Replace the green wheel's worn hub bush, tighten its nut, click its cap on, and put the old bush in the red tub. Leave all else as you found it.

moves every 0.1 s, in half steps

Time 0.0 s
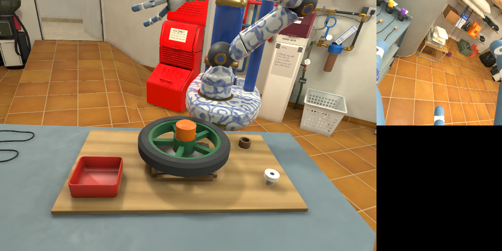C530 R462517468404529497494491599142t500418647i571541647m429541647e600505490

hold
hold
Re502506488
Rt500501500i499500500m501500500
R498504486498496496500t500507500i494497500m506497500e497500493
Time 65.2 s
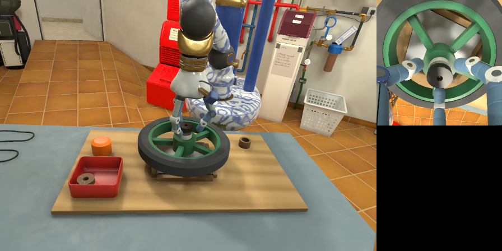C530 R505579384500600500400500492050t500467646i528516646m471517647e500499463

R498500501500388500500t500500501
R500500500500388500500e470522500
R500500500502390499500
R500500500502390499500e469526498
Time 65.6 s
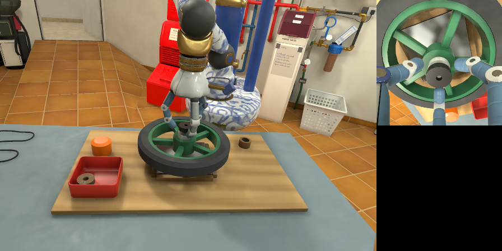C530 R505579384500600500439500421050t500467647i528516646m471517647e494503464

R500498500500388500500
R500500500500390500500
R500500500500390500500e472528496
R500500500500390500500
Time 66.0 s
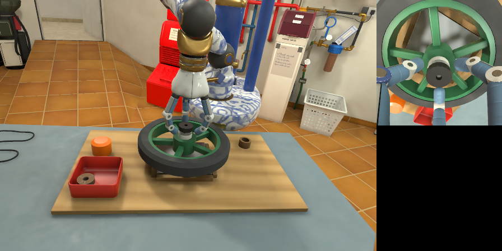C530 R505579384500600500518500402050t500467647i528516646m471517647e488508463

R500500500500388500500
R501500502502388499500e478532494
R500500500502388499500
R499500498500390500500e480530493
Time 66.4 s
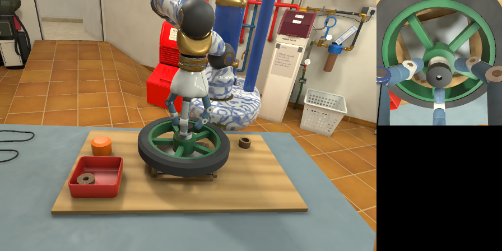C530 R505579384500600500585500448050t500467647i528516646m471517647e483515462

R500500500500390500500
R501500502500390500500t500504500i498499500m502498500e482528494
R501500502500390500500t500506500i496498500m504497500
R500500500500388500500t500506500i496498500m504498500e486528493
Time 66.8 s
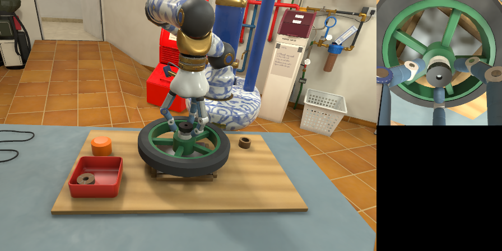C530 R505579384500600500596500527045t500470647i527515646m473515647e479520461

R500500500500388500500t500506500i496498500m504498500
R500500500500398500500t500506500i496498500m504498500e491526493
R500500500500436500500t500506500i496498500m504498500
R500500500500476500500t500501499i496498500m504498500
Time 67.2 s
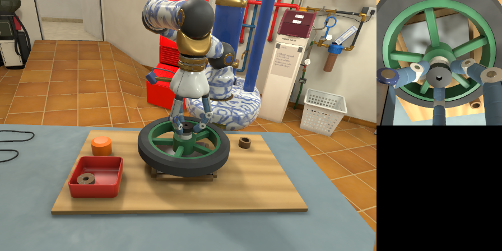C530 R505579384500600500557500582034t500477647i522513646m477513647e477526460

Ri496498500m501500500
Ri496497500
R500500500500508500500t500510497i491495496m510494496
R500500500500546500500t500520492i479488488m523487488
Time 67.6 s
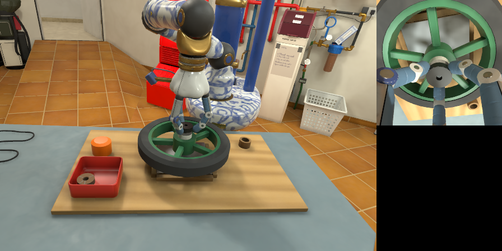C530 R505579384500600500557500582031t500477646i520511647m478512647e477525460

R500500500500588500500t500522489i476486484m526485484e509480505
R501498502500608500500t500524487i472484481m528482481
R501498502500612500500t500526486i469482478m531480478e511474506
R501498502500612500500t500529483i466481474m534479474
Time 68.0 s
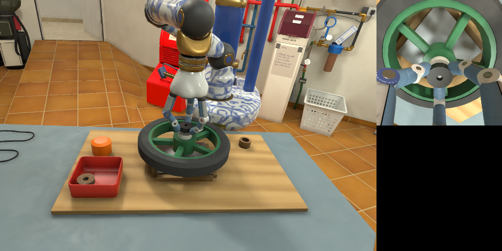C530 R505579384500600500597500523028t500479646i519511646m480512646e479520461

R500498500500612500500t500532481i463479470m537478471e515472505
R502498499500610500500
R503498501500612500500e519472505
R503498501500612500500
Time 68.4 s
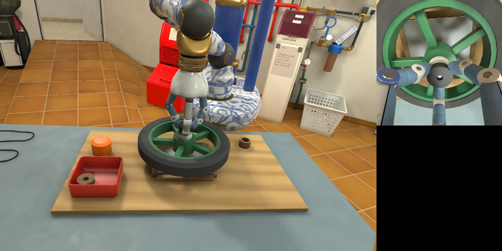C530 R505579384500600500582500443027t500479646i519511646m480511646e483514462

R500498500500610500500e519474505
R502498499500610500500
R502498499500612500500e523474503
R502498499500612500500
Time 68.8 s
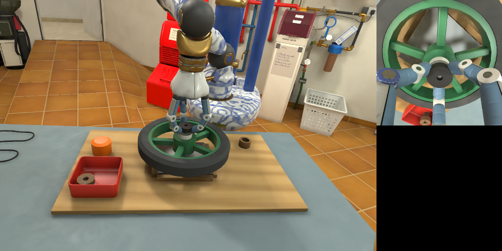C530 R505579384500600500513500401027t500479646i519511646m480511646e488508463

R500498500500610500500e525476502
R500498500499612503500
R500498500501612502500e527476502
R500498500500610500500
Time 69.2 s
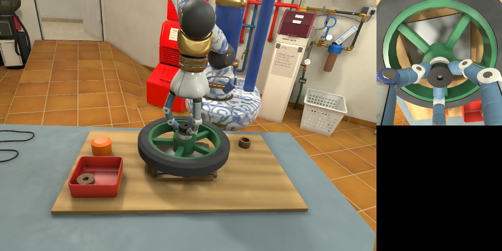C530 R505579384500600500444500417027t500480646i519511646m481511646e494503463

R499498498500610500500
R500498500499612503500e528482499
R500498500499610503500
R500498500500612500500
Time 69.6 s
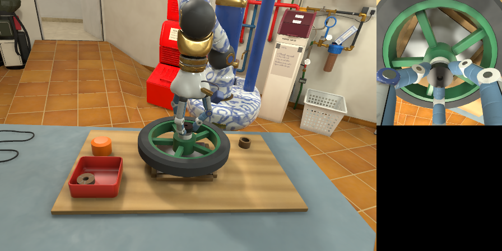C530 R505579384500600500400500496027t500480646i519511646m481511646e500499463

R500498500500612500500e527486497
R498498501500610500500
R498498501501606502500t500524487i470483479m529483481
R498498501501578502500t500509496i488494495m511494495
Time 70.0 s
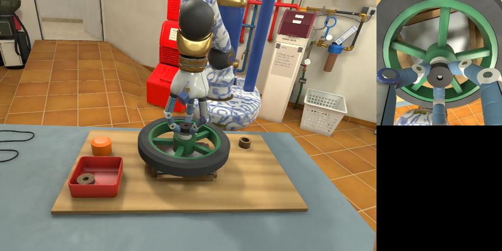C530 R505579384500600500429500570027t500479646i519511646m481511646e506496463

R498498501500544500500t500499500i500501500m500501500
R498500501500508500500t500499500i501501500m499500500
R500500500500476500500t500499500i501501500m499500500e487504501
R500500500500436500500t500499500i501501500m499500500
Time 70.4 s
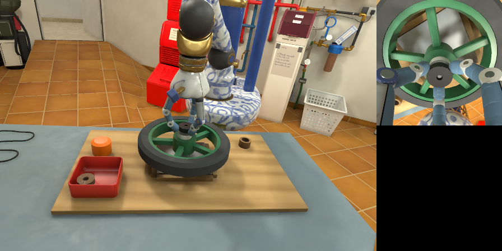C530 R505579384500600500440500580032t500477646i521512646m478512647e506495463

R498500501500404500500t500495500i504502500m496503500
R501500502500392500500t500490500i507504500m493505500e473514503
R501500502500388500500m495504500
R500500500500388500500t500496500m497502500e468518502
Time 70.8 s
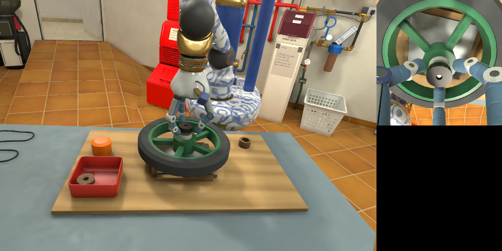C530 R505579384500600500401500512047t500468647i527516647m473516647e501498463

R500500500500390500500
R500500500502390499500
R500500500502388499500e470522500
R500500500499390498500
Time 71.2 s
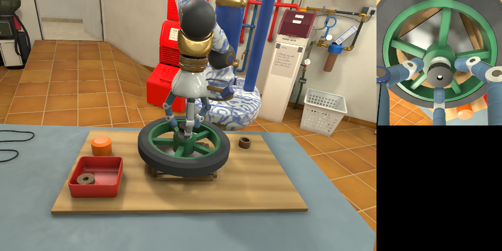C530 R505579384499600500425500434050t500467647i528517647m472516647e495502463

R500500500499390498500e470524500
R500500500500390500500
R500500500500390500500e472528496
R500498500500390500500
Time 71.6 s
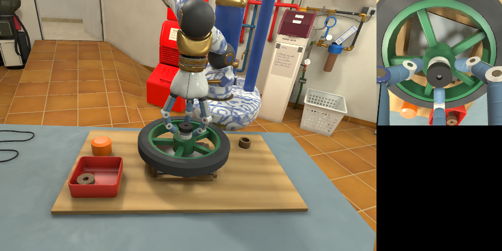C530 R505579384500600500498500400050t500467647i528517647m472516647e488507464

R500500500500390500500
R500500500500388500500e475530493
R500500500500388500500
R500500500500388500500
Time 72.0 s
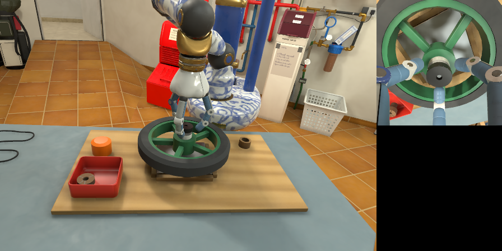C530 R505579384500600500572499431050t500467647i528517647m472516647e483513463

R500500500500388500500e482530493
R500500500500390500500
R500500500500390500500t500503500i498498500m503498500e483530492
R500500500501390502500t500505500i496497500m504497500
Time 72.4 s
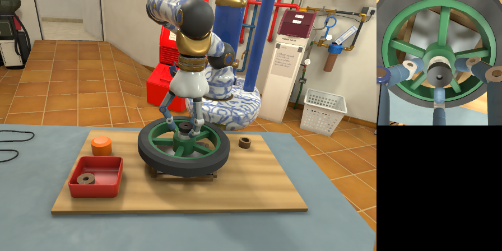C530 R505579384501600500600499507048t500468647i528516647m472516647e480519461

R500500500500390500500t500505500m504497500e486530493
R500500500500388500500t500505500i496498500m505497500
R500500500500396500500t500505500i495498500m505498500
R502500499500436500500t500505500i496498500m505498500e493516494
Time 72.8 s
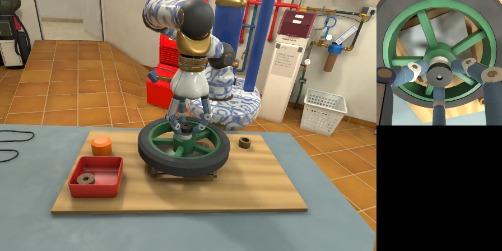C530 R505579384500600500563500577036t500475647i523513647m478513647e477525460

R500500500t500505500i496498500m505497500
R500500500500496500500t500501500i500499500m505497500
Rt500507497i491494496m509495496
Rt500519490i476486486m524486485
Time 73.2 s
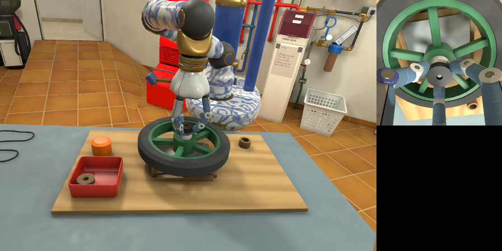C530 R505579384500600500555500584031t500477647i521512647m481511647e477526459

R498500501500508500500t500530482i464479473m535480472
R500498500500548500500t500532480i462479470m538478468
R500498500500588500500t500531481e509478507
R501498502500606500500
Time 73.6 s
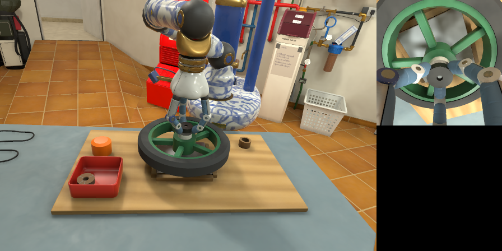C530 R505579384500600500580500561027t500479645i520510646m482512646e478524460

R501498502501612502500t500530482i462481471m536477469e513474505
R501498502501612502500
R500498500500612500500e514474507
R500498500500612500500
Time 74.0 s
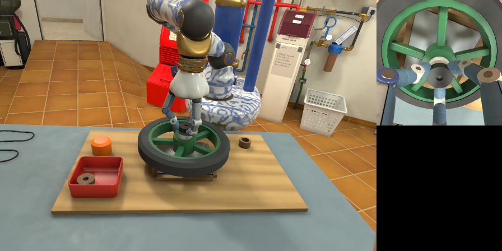C530 R505579384500600500598500482027t500479645i520510646m482511646e481518462

R500498500500612500500e518472506
R500498500501610502500
R500498500501610502500e521472504
R500498500500612500500i462482471m536477469
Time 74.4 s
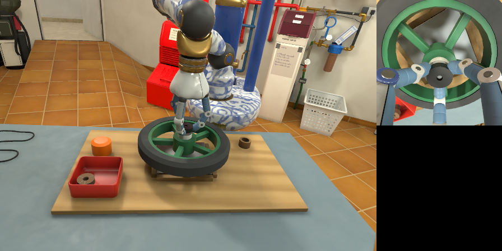C530 R505579384500600500553500415027t500479645i520510646m482511646e485511463

R500498500500612500500e521474504
R500498500500612500500
R500498500500612500500e527476502
R500498500501612502500
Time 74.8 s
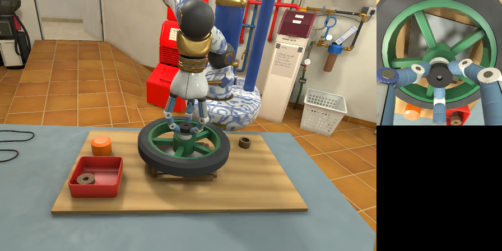C530 R505579384500600500472500404027t500479645i520510646m482511646e490506463

R500498500501610502500e526478500
R500498500500610500500
R500498500500610500500
R500498500500612500500i462483472e529480501
